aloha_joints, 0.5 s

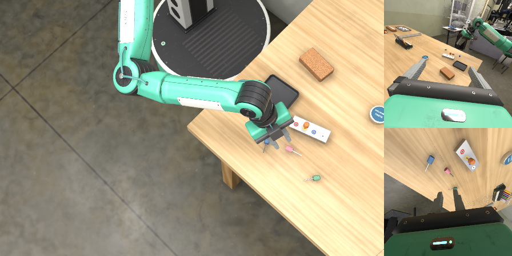R joints 61 43 -43 88 -120 87 -135, 737 -323 124, 43 14 -89, 21 94 25, 26. L joints 20 14 -2 141 -126 80 -9, 500 117 242, 64 -74 -21, -76 -65 -3, 110. Torso joints 601. Camera 935 -666 1349, -30 14 -94, 64 77 -9
[0.345, 0.238, -0.032, 2.467, -2.199, 1.394, -0.154, 1.00, 1.056, 0.750, -0.752, 1.532, -2.092, 1.512, -2.349, 0.24, 0.601]

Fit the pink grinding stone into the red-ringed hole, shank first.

[0.343, 0.238, -0.031, 2.469, -2.197, 1.393, -0.155, 1.00, 1.133, 0.587, -0.933, 1.248, -2.103, 1.493, -2.947, 0.24, 0.601]
